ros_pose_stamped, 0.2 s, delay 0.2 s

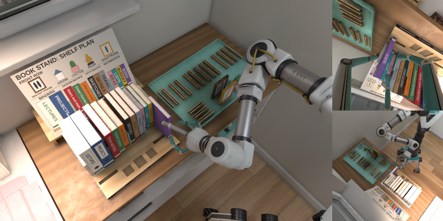R 507 -315 154, 61 -49 -62, 65 76 4, 72, tips 0 -42 199, 36 21 199, -37 21 199. Base. Camera 456 119 1007, 9 -51 -85, -99 -17 0
pose: {position: {x: 0.5074, y: -0.3152, z: 0.1538}, orientation: {x: 0.323, y: 0.841, z: -0.134, w: 0.414}}
gripper: {position: 0.0717}
thumb: {thumb_x: 0.0000, thumb_y: -0.0424, thumb_z: 0.1993}
index: {index_x: 0.0363, index_y: 0.0209, index_z: 0.1991}
middle: {middle_x: -0.0366, middle_y: 0.0215, middle_z: 0.1990}
base: {forward: 0.0000, left: 0.0000, turn_left: 0.000}

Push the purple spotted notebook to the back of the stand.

pose: {position: {x: 0.4912, y: -0.3075, z: 0.1015}, orientation: {x: 0.446, y: 0.782, z: -0.079, w: 0.428}}
gripper: {position: 0.0713}
index: {index_x: 0.0366, index_y: 0.0210, index_z: 0.1992}
middle: {middle_x: -0.0367, middle_y: 0.0218, middle_z: 0.1986}
base: {forward: 0.0000, left: -0.0001, turn_left: 0.000}
